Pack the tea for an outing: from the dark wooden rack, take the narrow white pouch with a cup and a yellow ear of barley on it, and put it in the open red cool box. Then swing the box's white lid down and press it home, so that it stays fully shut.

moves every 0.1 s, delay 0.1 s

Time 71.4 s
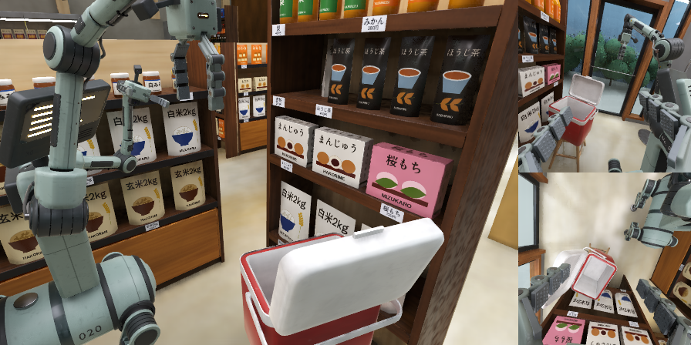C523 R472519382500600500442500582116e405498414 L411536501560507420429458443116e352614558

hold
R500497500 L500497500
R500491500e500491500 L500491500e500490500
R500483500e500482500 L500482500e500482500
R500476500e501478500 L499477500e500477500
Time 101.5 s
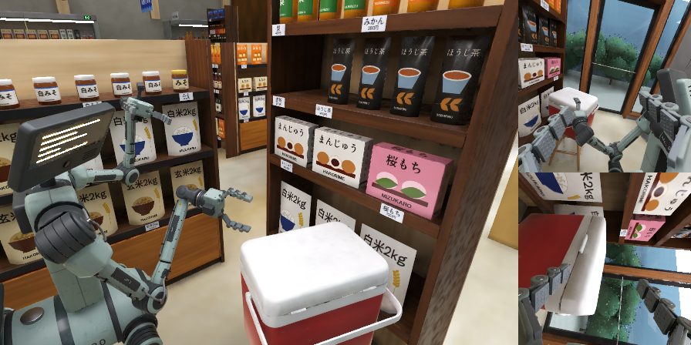C523 R493621453591513461506402483116e414675423 L411551501560507420429458443116e352628558

hold
hold
hold
hold
hold
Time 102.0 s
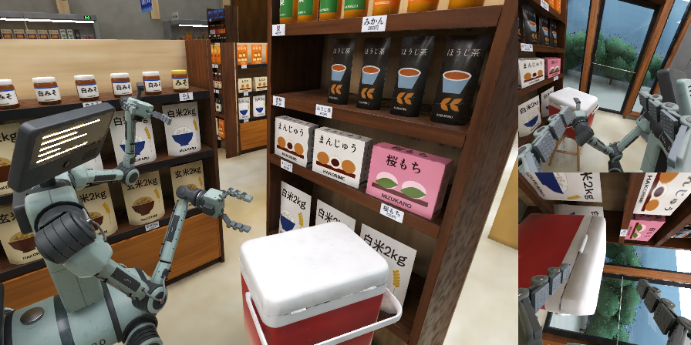C523 R493621453591513461506402483116e414675423 L411551501560507420429458443116e352628558

done
